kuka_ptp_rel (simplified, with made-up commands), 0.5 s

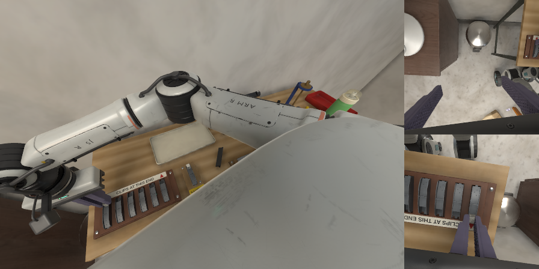R joints 84 -15 -96 70 -94 83 -83, 387 157 845, 1 0 -100, 20 98 0, 11. L joints 15 122 -4 99 123 -98 6, 323 494 1124, 0 0 -100, 0 -100 0, 128. Torso joints 347. Base. Head -35 52. Camera 132 -43 1309, 50 -35 -79, -57 -82 0

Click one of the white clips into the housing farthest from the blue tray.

R: PTP_REL {A1 -0.21, A2 -0.32, A3 -0.13, A4 -0.70, A5 -0.05, A6 -0.12, A7 -0.35}
R: GRIP(0.0)
L: PTP_REL {A1 -0.22, A2 -0.09, A3 0.00, A4 -0.08, A5 -0.09, A6 0.12, A7 -0.05}
